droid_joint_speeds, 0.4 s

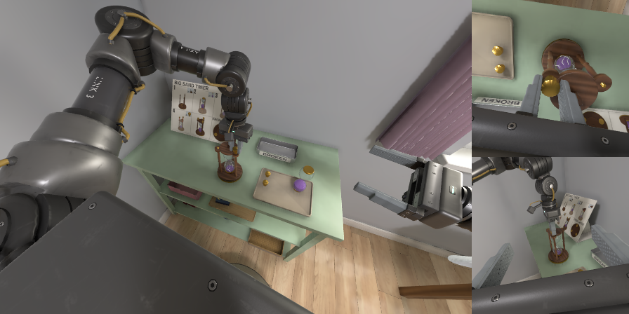R joints 33 45 -7 137 -54 10 -99, 427 -134 1184, 25 97 -7, 97 -24 8, 110. L joints 111 30 -115 108 -71 13 165, 509 224 1006, 0 0 -100, 2 100 0, 24. Torso joints 757. Camera 120 34 1450, 59 29 -75, 44 -90 0

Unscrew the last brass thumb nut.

[0.00, 0.00, 0.00, 0.00, 0.00, 0.00, 0.00, 0.00, 0.00, 0.00, 0.00, 0.00, 0.00, 0.00, 0.00, 0.64, 0.000]
